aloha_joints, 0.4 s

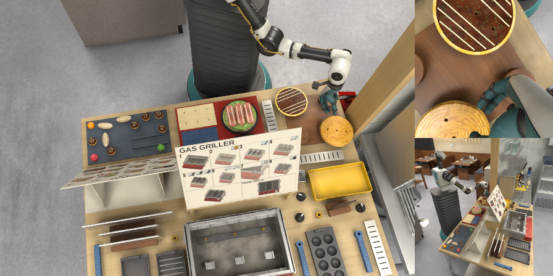R joints 36 10 68 0 -96 -139, 566 -387 85, 52 -53 -67, -46 48 -75, 34, tips 15 22 124, 23 72 125, 6 72 125, -10 41 66, -22 39 60. Torso joints 413. Base. Camera 334 -1214 1538, -14 34 -93, 94 34 -2
[0.636, 0.166, 1.192, 0.006, -1.676, -2.430, 0.36, 0.015, 0.022, 0.124, 0.023, 0.072, 0.125, 0.006, 0.072, 0.125, -0.010, 0.041, 0.066, -0.022, 0.039, 0.060, 0.413, 0.000, 0.000, 0.000]

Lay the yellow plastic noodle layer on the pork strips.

[0.636, 0.166, 1.161, 0.007, -1.647, -2.428, 0.36, 0.015, 0.022, 0.124, 0.023, 0.072, 0.125, 0.006, 0.072, 0.125, -0.010, 0.041, 0.066, -0.021, 0.040, 0.060, 0.413, 0.000, 0.000, 0.001]
